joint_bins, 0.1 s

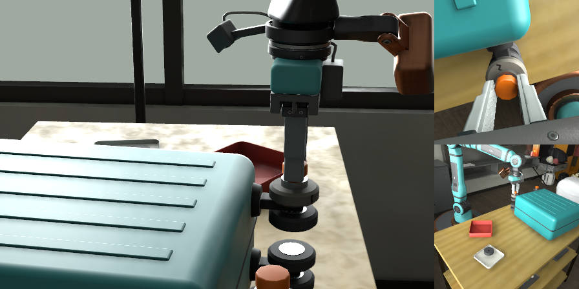R joints -15 -3 106 0 77 -153, 599 142 171, 0 0 -100, -22 -98 0, 26. Camera 717 856 463, -4 -94 -35, -100 5 0

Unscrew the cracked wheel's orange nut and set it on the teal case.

128 128 128 128 128 123 0
